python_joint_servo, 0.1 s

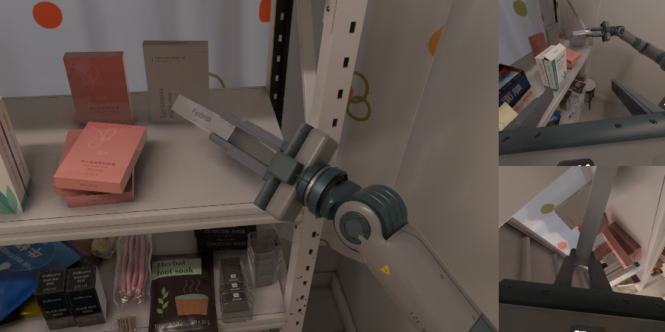R joints 39 73 -19 113 -79 26 -62, 671 -361 151, 79 61 -1, -42 53 -74, 25. L joints 75 51 -17 111 -64 88 9, 516 221 235, 26 -84 -47, -90 -39 20, 128. Torso joints 860. Camera 99 -300 564, 75 -13 -64, -14 -99 4
right.servo_j([0.683, 1.269, -0.333, 1.974, -1.377, 0.450, -1.079])
right.gripper.move(0.025)
left.servo_j([1.300, 0.893, -0.290, 1.937, -1.117, 1.544, 0.149])
left.gripper.move(0.128)
torso.move(0.860)

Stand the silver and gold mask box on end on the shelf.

right.servo_j([0.814, 1.253, -0.435, 2.030, -1.778, 0.457, -0.496])
right.gripper.move(0.023)
